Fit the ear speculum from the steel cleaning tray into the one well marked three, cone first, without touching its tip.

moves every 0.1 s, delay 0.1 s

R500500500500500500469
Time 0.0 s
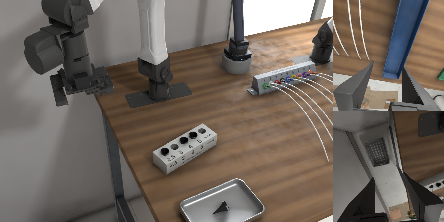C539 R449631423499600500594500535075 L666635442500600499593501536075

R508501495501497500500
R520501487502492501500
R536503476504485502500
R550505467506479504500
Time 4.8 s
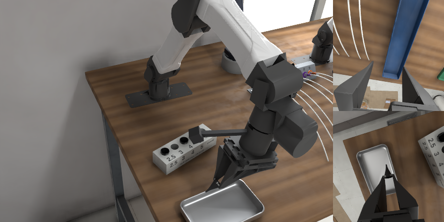C539 R528645373482598490467503594021 L666635442500600499593501536075

R468483548512509464500
R467486548511509464500
R470489546509509464500
R473492543507509464500
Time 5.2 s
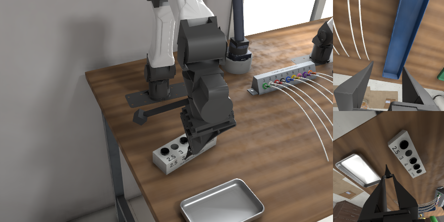C539 R516638390527596504480501598021 L666635442500600499593501536075

R479496535505508467500
R485499526504507472500
R491502516502506478500
R495503509501505484500
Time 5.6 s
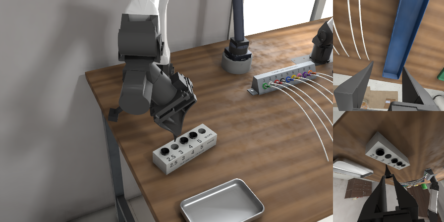C539 R508637402562578506490500600021 L666635442500600499593501536075

R498503504500503490500
R499502502501501494500
hold
R501500501500500498500
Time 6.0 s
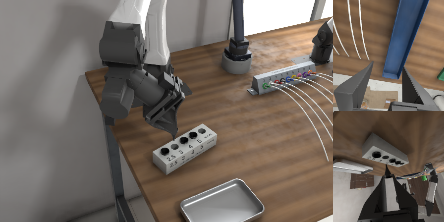C539 R507639404571570504494501600021 L666635442500600499593501536075

hold
hold
R500507499
R500515499500500500500
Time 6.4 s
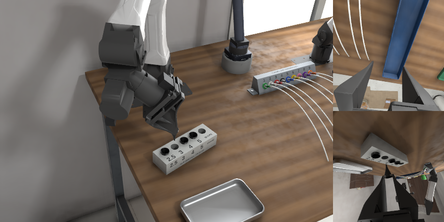C539 R507639404572570504494500600021 L666635442500600499593501536075

R501520498
R501521498500500501500
R500520499
R500517500500500501500
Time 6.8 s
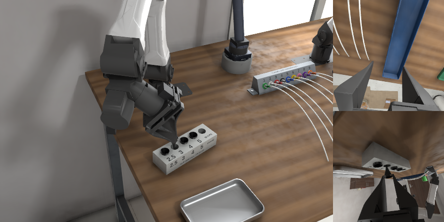C539 R507646404571570504494501600021 L666635442500600499593501536075

R500512500
R500508500
R499506500
hold
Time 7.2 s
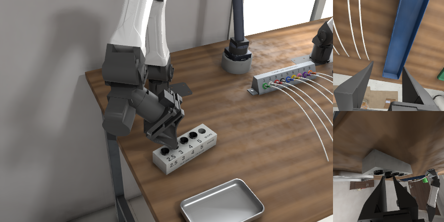C539 R507650404571570504494501600021 L666635442500600499593501536075

hold
hold
R499502500500500501517
hold
R499501500
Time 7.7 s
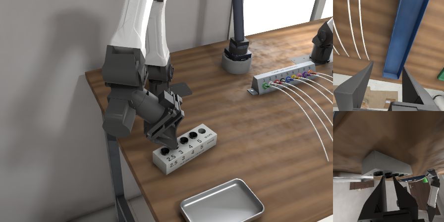C539 R507650404571570504494501600023 L666635442500600499593501536075

hold
R499498500
R499493501
R498485500500500502500
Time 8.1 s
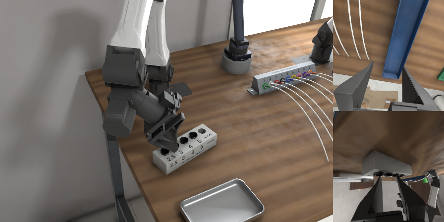C539 R507650404571570504494501600038 L666635442500600499593501536075

R496477500500500504500
R493470499500500507500
R489465499500500511500
R487466500500500514500
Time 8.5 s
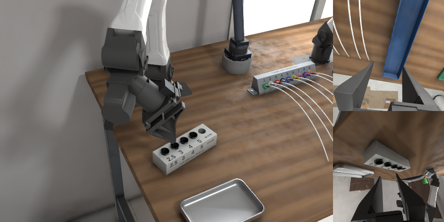C539 R505641403567574503494501600038 L666635442500600499593501536075

R487471501500500514500
R490480502500501510500
hold
hold
